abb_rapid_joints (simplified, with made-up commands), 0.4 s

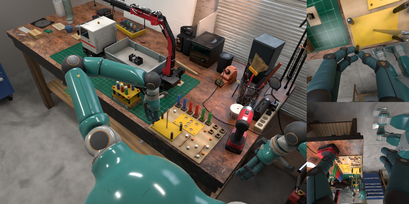R joints 117 100 -61 134 124 -78 -108, 360 -191 989, 4 33 -94, -99 12 0, 110, tips 0 -64 146, 12 63 147, -12 63 147. L joints 143 92 -109 131 -77 77 -50, 406 259 898, 5 3 -100, -40 -92 -5, 1, tips 0 8 146, 12 -14 147, -12 -6 146. Torso joints 366. Base. Camera -227 -184 1735, 60 41 -69, 57 -82 0
T_ROB_R: MoveAbsJ [117.2,99.8,-61.0,133.9,124.0,-78.3,-108.3], v10, fine, tool0;
T_ROB_R: g_MoveTo 109.8;
T_ROB_R: Set_thumb [0.0,-63.8,145.7];
T_ROB_R: Set_index [11.5,63.1,146.8];
T_ROB_R: Set_middle [-11.5,63.1,146.8];
T_ROB_L: MoveAbsJ [143.2,92.3,-108.5,131.4,-77.1,77.3,-50.3], v10, fine, tool0;
T_ROB_L: g_MoveTo 0.8;
T_ROB_L: Set_thumb [0.0,8.0,145.8];
T_ROB_L: Set_index [11.5,-13.6,147.0];
T_ROB_L: Set_middle [-11.5,-6.1,145.6];
Set_torso [365.9];
Set_base [0.0,0.0,0.0];

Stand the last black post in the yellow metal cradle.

T_ROB_R: MoveAbsJ [117.1,99.8,-61.1,133.9,123.9,-78.2,-108.3], v10, fine, tool0;
T_ROB_R: g_MoveTo 109.9;
T_ROB_R: Set_thumb [0.0,-64.0,145.7];
T_ROB_R: Set_index [11.5,62.6,147.2];
T_ROB_R: Set_middle [-11.5,62.6,147.2];
T_ROB_L: MoveAbsJ [142.4,91.4,-112.3,132.1,-80.3,73.5,-49.3], v60, fine, tool0;
T_ROB_L: g_MoveTo 0.0;
T_ROB_L: Set_thumb [0.0,7.0,145.8];
T_ROB_L: Set_index [11.5,-11.5,147.0];
T_ROB_L: Set_middle [-11.5,-6.2,145.6];
